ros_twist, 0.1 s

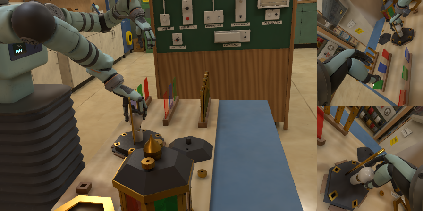R 481 -78 116, 0 0 -100, 98 -18 0, 21, tips 0 15 105, 26 62 106, 5 37 60. L 445 257 288, 0 -1 -100, -78 62 -1, 42, tips 12 -12 105, 17 -67 106, 3 -66 105. Base. Camera 772 -941 491, -22 91 -35, 97 21 -8

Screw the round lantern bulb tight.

right_twist: {linear: {x: 0.000, y: 0.000, z: 0.000}, angular: {x: 0.00, y: 0.00, z: 0.00}}
right_gripper: {position: 0.009}
right_thumb: {thumb_x: 0.018, thumb_y: -0.002, thumb_z: -0.010}
right_index: {index_x: -0.030, index_y: 0.001, index_z: -0.008}
right_middle: {middle_x: 0.000, middle_y: 0.000, middle_z: 0.000}
left_twist: {linear: {x: 0.000, y: 0.000, z: 0.000}, angular: {x: 0.00, y: 0.00, z: 0.00}}
left_gripper: {position: 0.042}
left_thumb: {thumb_x: 0.000, thumb_y: 0.000, thumb_z: 0.000}
left_index: {index_x: 0.000, index_y: 0.000, index_z: 0.000}
left_middle: {middle_x: 0.000, middle_y: 0.000, middle_z: 0.000}
cmd_vel: {linear: {x: 0.000, y: 0.000}, angular: {z: 0.00}}
